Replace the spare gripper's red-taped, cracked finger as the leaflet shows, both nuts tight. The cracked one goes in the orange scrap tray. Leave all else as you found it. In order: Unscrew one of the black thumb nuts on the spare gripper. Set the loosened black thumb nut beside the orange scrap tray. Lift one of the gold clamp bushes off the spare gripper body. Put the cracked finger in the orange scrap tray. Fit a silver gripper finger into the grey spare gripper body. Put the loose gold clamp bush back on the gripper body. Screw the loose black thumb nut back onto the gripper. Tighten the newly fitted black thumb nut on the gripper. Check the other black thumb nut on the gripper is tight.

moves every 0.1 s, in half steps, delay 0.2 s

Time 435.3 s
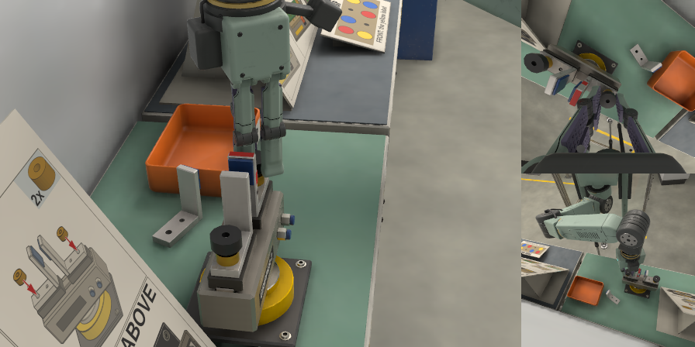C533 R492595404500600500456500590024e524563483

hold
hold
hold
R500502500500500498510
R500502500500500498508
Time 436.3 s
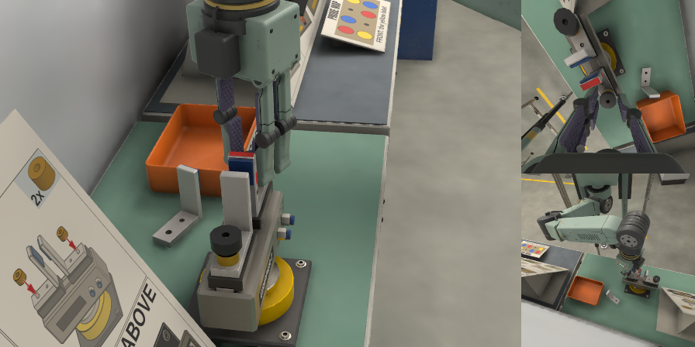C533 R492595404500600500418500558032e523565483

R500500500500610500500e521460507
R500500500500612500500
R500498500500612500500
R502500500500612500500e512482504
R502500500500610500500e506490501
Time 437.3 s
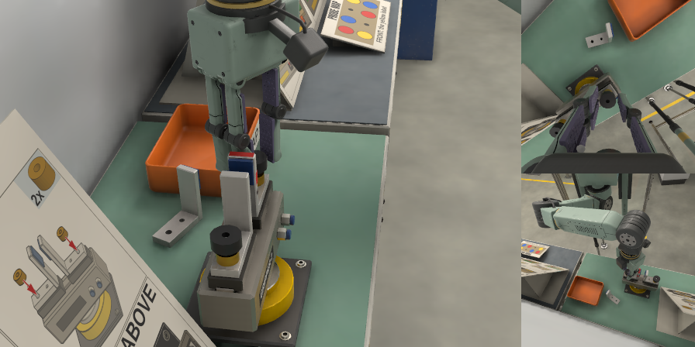C533 R492595404500600500578500563032e528554484

R500500498500614500500e502496498
R500500500500610500500e498502500
R500500500500612500500e502494500
R500500500500612500500e498502500
R500500500500610500500e498504500
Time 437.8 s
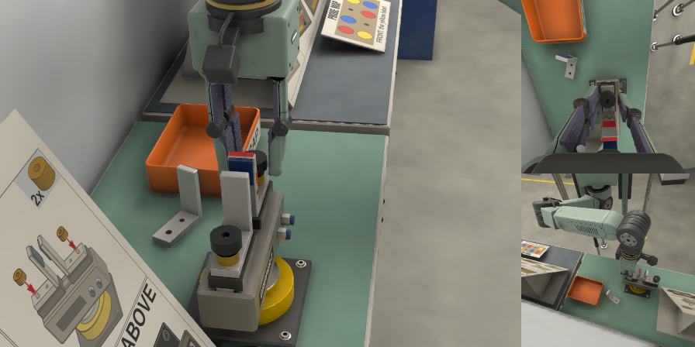C533 R492595404500600500595500468032e528554484

R498500500500612500500e498504500
R498500500500612500500e500500498
R500500500500612500500e500500500
R500500500500610500500e500498500
R500500500500610500500e500498500
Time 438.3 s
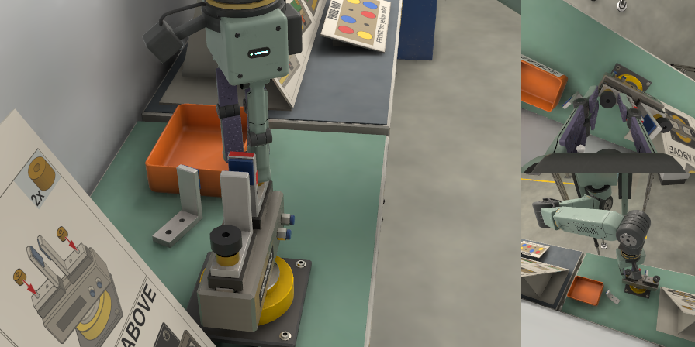C533 R492595404500600500521500402032e528555484

R500500500500612500500e500498498
R500500500500612500500e500498498
R500500500500612500500e496506499
R500500500500612500500e500500500
R500500500500612498500
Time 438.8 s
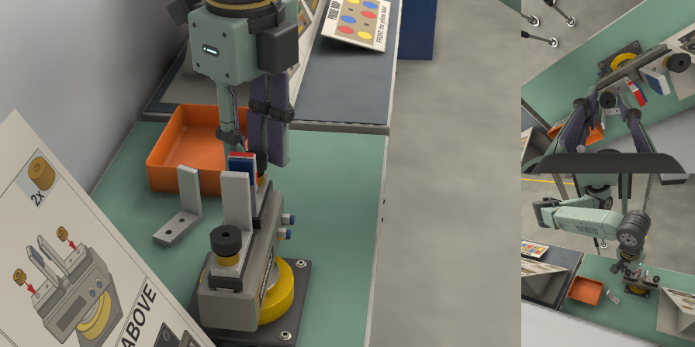C533 R492595404500600500428500430032e528554484

R500500502500590498500
R500498502500546500500
hold
hold
R500500500500498500468
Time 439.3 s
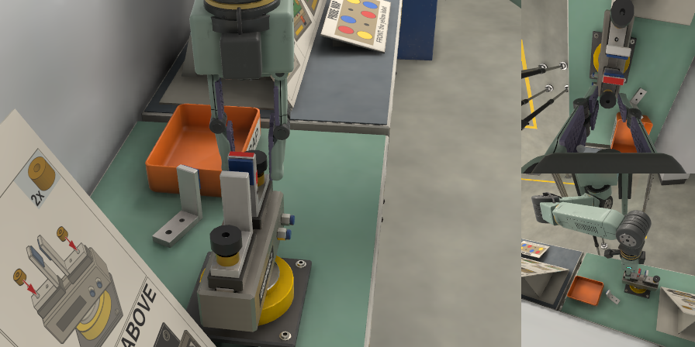C533 R492595404500600500400500504032e531550484

hold
hold
hold
hold
hold
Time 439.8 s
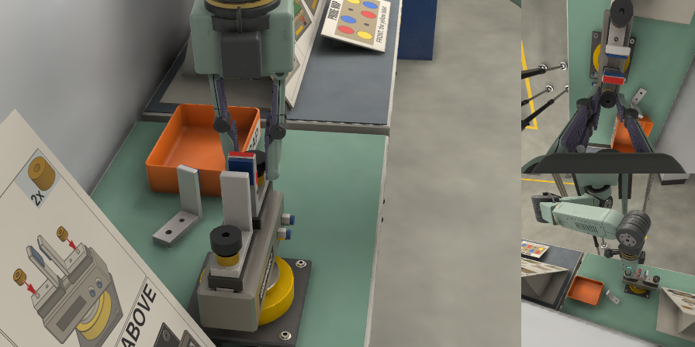C533 R492595404500600500400500503025e531550484

hold
hold
R498500500500494500500
R498500500500456500500
R498500498500414500500
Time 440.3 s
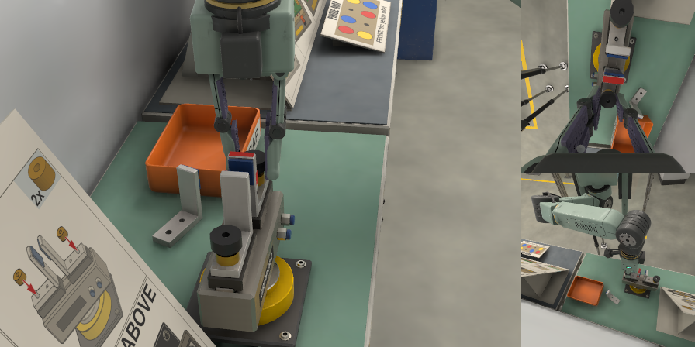C533 R492595404500600500400500503024e531550484

R498500498500392500500e476544499
R498500498500386500500
R500500498498384500500
R500500498498384500500
R500500498498386500500e488522498
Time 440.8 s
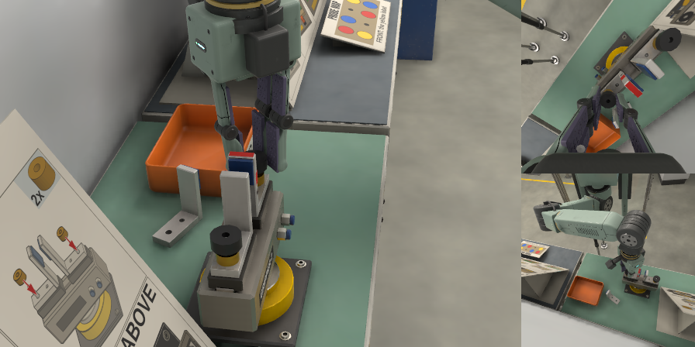C533 R492595404500600501422500438024e526558484

R500500498498388500500e494510499
R500500498500388500500e496508499
R500500498500388500500e500500500
R500500498498386500500e502500502
R500502498498388500500e504496503
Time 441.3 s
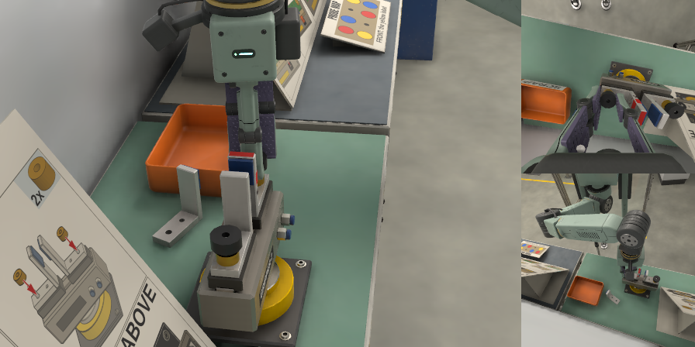C533 R492595404500600500512500401024e524563483

R500502500500388500500
R500500500498388500500e502498502
R502500500498386500500
R502500500498390500500e504494503
R500500500500388500500
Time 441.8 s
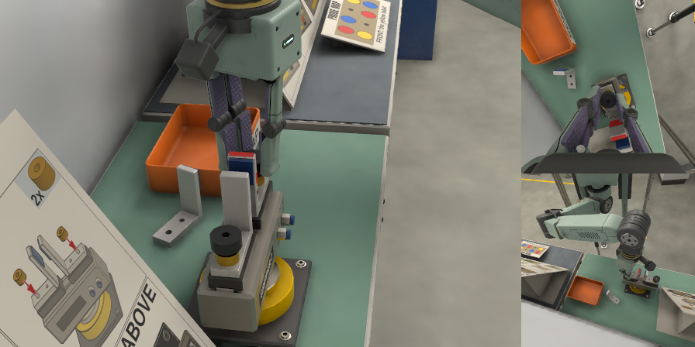C533 R492595404500600500591500460024e524563483

R500502500500388500500e500498500
R500500500500390500500e500500500
R500500500500388500500e498504500
R500500500500388500500e500500500
R500502500500390500500e500498500
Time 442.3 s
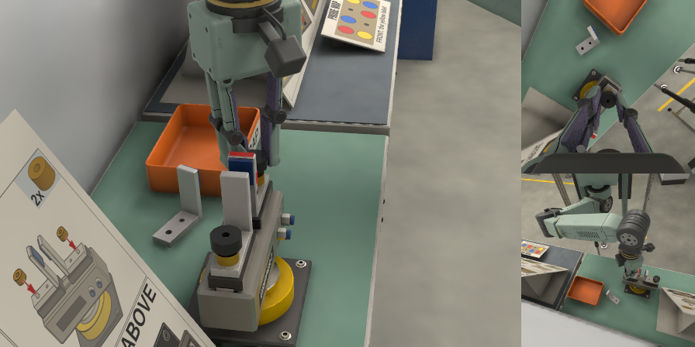C533 R492595404500600500583500556024e524563483

R500502500500390500500e502496500
R500502500500386500500
R500500500500388500500e502498500
R498500500500388500500e500500500
R498502500500388500500
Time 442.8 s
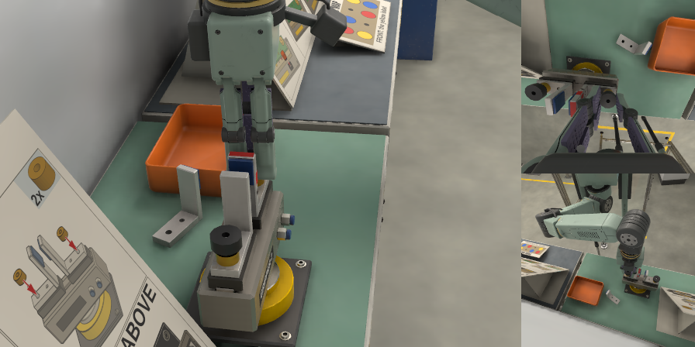C533 R492594404500600500496500600024e524564483

R498502500500394500500
R498502500500434500500
R498502500500476500500
hold
hold
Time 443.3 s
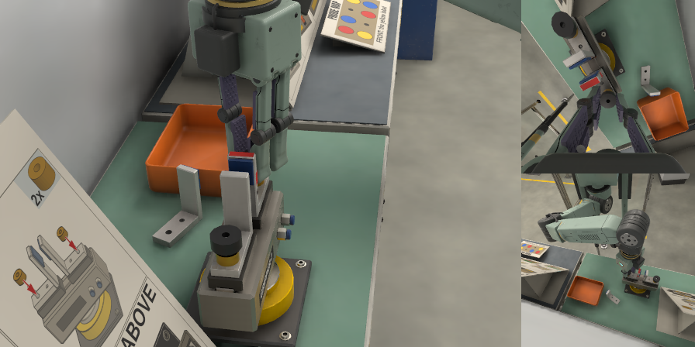C533 R492594404500600500420500559024e522567482

R498502500500502500510
R498502500500502500508
hold
hold
R502498500500508500500
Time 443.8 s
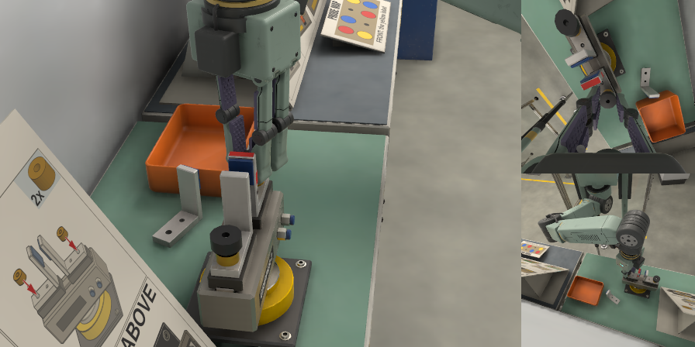C533 R492595404500600500418500558028e522567482

R502500500500544500500
R500500500500586500500
R500500500500608500500
R500498500500610500500e519460507
R500500502500610500500
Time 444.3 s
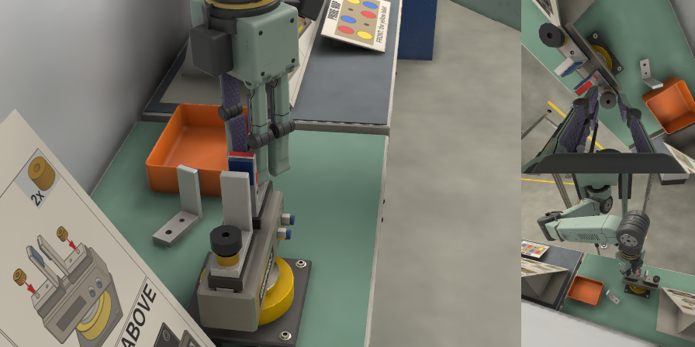C533 R492595404500600500441500581032e523565483

R500500500500610500500
R500500500500610500500
R500498500500612500500e510484501
R502498500500614500500
R502500500500610500500e500500500
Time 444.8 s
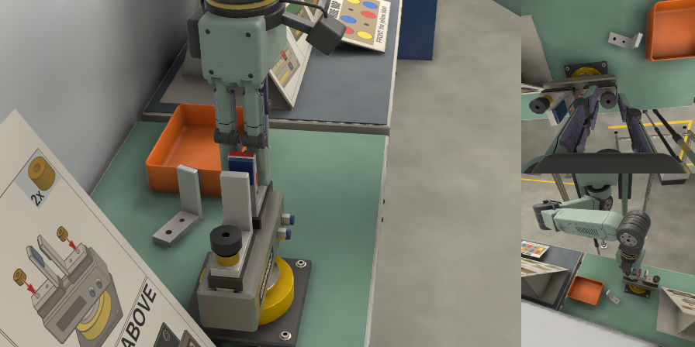C533 R492595404500600500536500593032e528555484

R500500500500610500500e498504502
R500502498498610500500e496510501
R500500500500612500500e502498500
R500500500500610500500e500500500
R498500500500612500500e502496500
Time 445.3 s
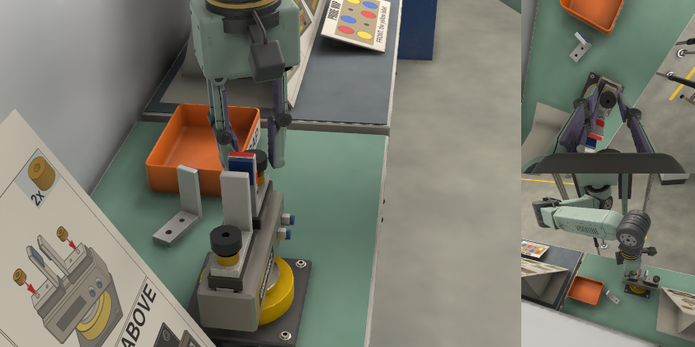C533 R492595404500600500599500517032e528554484

R500500498500612500500e498502500
R500498500500612500500e496506499
R500500500500612500500e498502500
R500502500500612500500e498502498
R500500500500612500500e502498500
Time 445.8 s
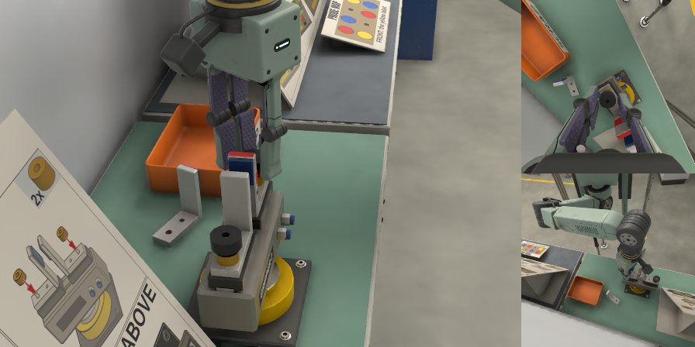C533 R492594404500600500566500425032e528555484

R500500500500610500500e500500498
R498500500500612500500e502496498
R498500500500614500500e498500498
R500500500500610500500e500498500
R500500500500610500500e496506499
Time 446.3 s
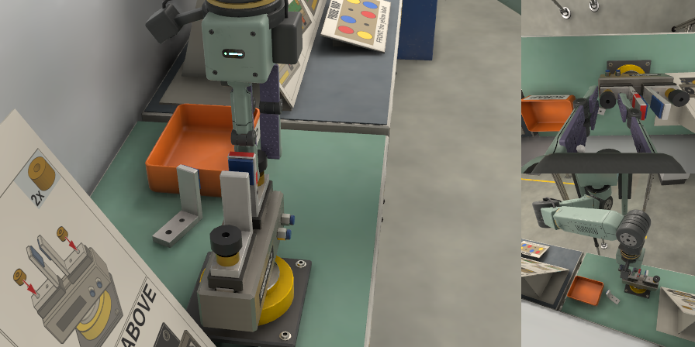C533 R492595404500600500471500404032e528554484

R500500500500612500500e502496500
R500500500500614500500
R500500502500606500500
R500498500500566500500
R500500500500524500500
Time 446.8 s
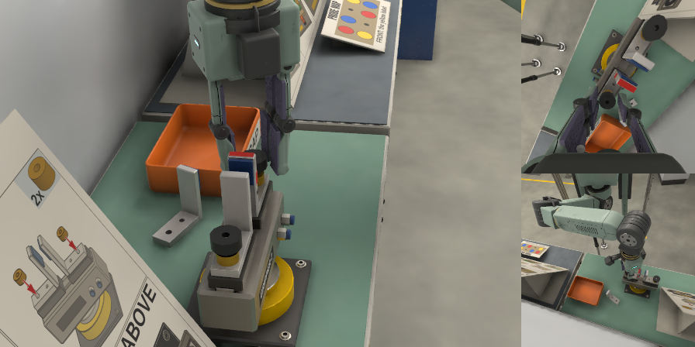C533 R492595404500600500403500474032e529552484

R500500500
hold
hold
hold
R500500500500500500468
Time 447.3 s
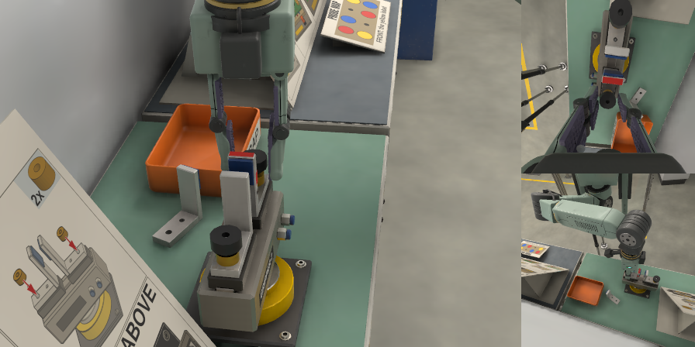C533 R492595404500600500400500504032e532549484

hold
hold
hold
hold
hold
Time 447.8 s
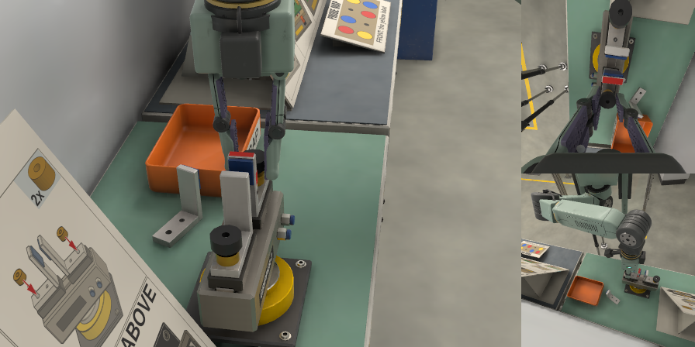C533 R492595404500600500400500504024e532549484

hold
hold
R500500500500474500500
R500500500500432500500
R500500500500400498500e475544503
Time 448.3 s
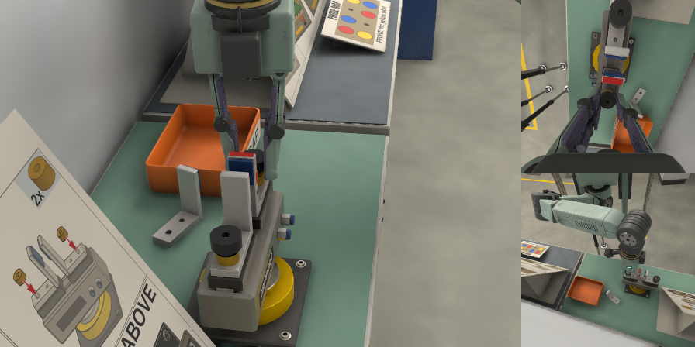C533 R492595404500600500400500503024e532549484

R500500500500392500500
R500500500500386500500
R500500500500388498500
R500500500500390500500
R500500500500390500500
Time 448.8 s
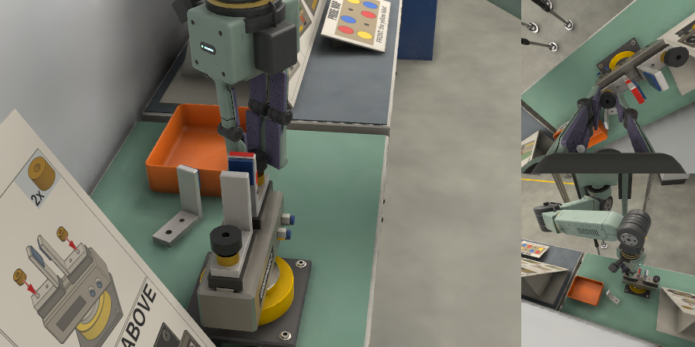C533 R492594404500600500438500422024e526558484

R500500500500390500500e494510497
R500500500500388500500
R498500500500388500500e502496500
R498500500500390500500e502498500
R498500500500390500500e506490503
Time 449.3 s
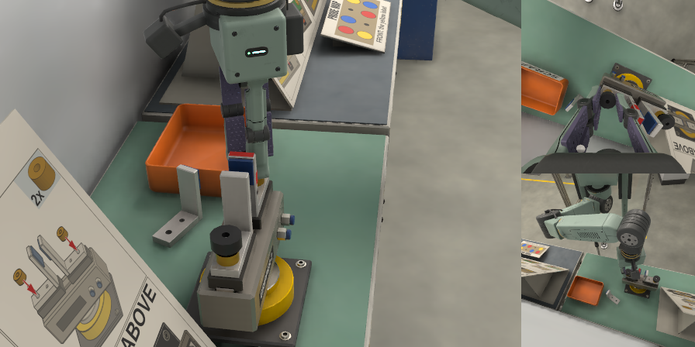C533 R493594404500600500534500406024e523564483

R498500500500388500500
R500500500498388500500e502498502
R500500500498390500500e502500502
R500500500500390500500e504492503
R500500500500388500500e500500500
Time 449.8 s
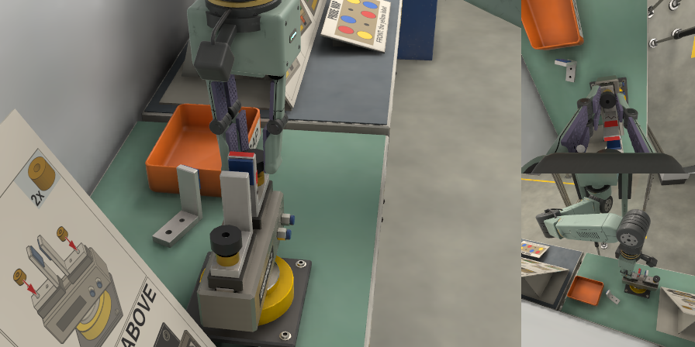C533 R493594404500600500598500479024e524563483

R500500500498386500500e500502502
R500500500500388500500e500500500
R500500500500386500500
R500500500500388500500e500500500
R500500500498388500500e502496500
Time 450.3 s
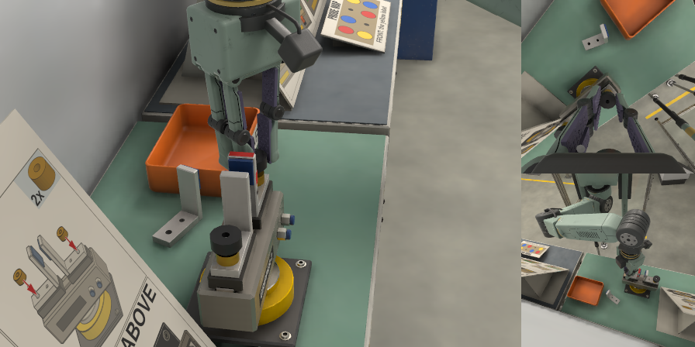C533 R492594404500600500570500572024e524563483

R500500500500388500500e506490503
R500500500500386500500
R500500500500386500500e500500500
R500500500500386498500e500500500
R500500500500388500500
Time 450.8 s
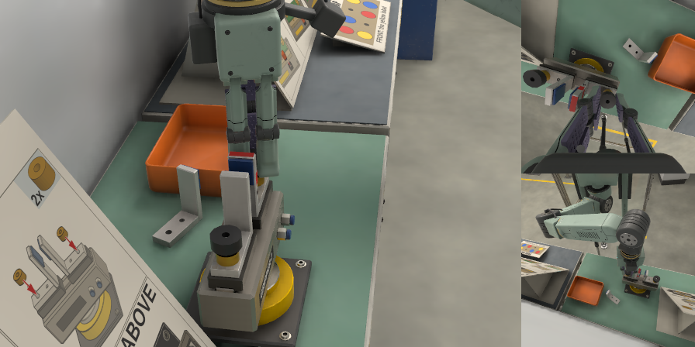C533 R492594404500600500476500597024e524563483

R500500500500412500500
R500500500500456498500
hold
hold
R500500500500500500510
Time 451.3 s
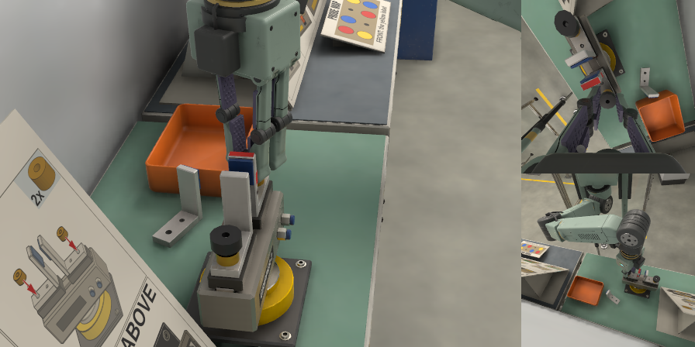C533 R492594404500600500419500558024e522566483

R500500500500500500508
hold
hold
R500500500500508500500
R502500500500546500500
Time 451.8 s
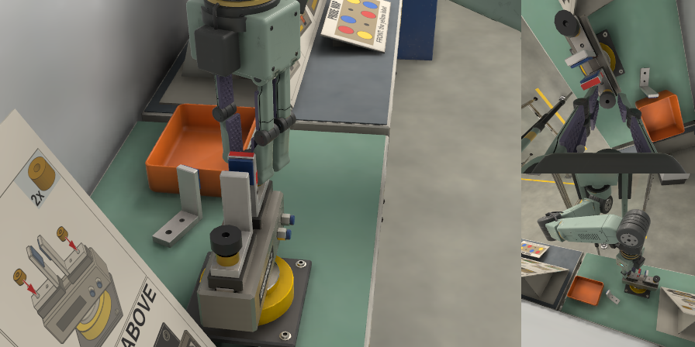C533 R492594404500600500418500558032e522566483

R502500500500586500500
R500500500500606500500
R500500502500610500500e521462507
R500500500498612500500
R500500500498614500500
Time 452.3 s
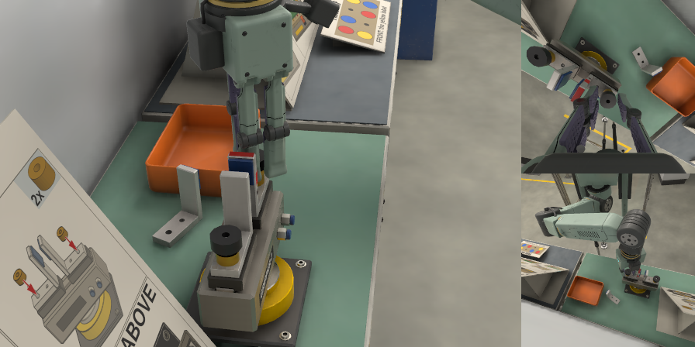C533 R492594404500600500467499594032e524562483

R500500500500612500500e512476502
R500500500500612500500e506486499
R502500498500610500500e502498500
R500500500500610500500e502500500
R500498500500612500500e496508499
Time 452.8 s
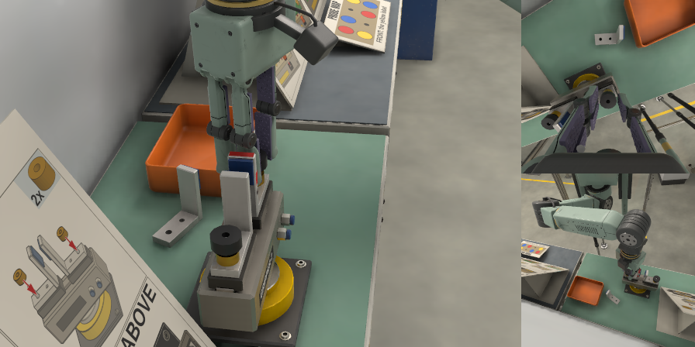C533 R492595404500600500563500578032e528554484

R500500500500610500500
R500500498500610500500e498502502
R500500500500610500500e500498500
R500500500500612500500e498506502
R500500500500612500500e500502500
